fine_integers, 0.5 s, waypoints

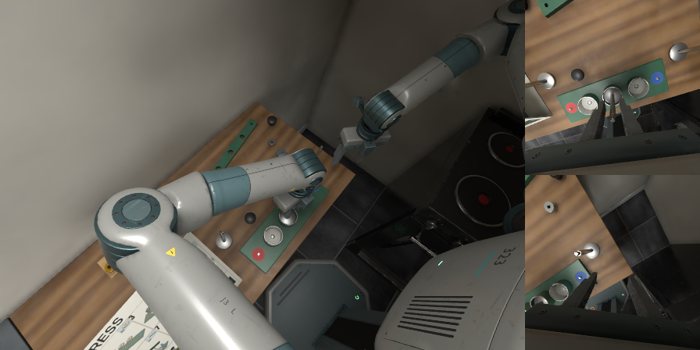R 399 -305 119, 0 0 -100, -57 -82 0, 72. L 410 -47 115, -6 1 -100, -9 -100 0, 32. Base. Camera 333 211 876, 26 -33 -91, -70 -72 6
39930,-30512,11869,29945,-9452,-26,7189,40962,-4721,11479,-31342,1414,932,3243,0,0,0

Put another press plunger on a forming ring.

40786,-30238,13567,29944,-9453,-40,5926,41116,-4378,19071,-31368,1146,926,3243,1,-1,0
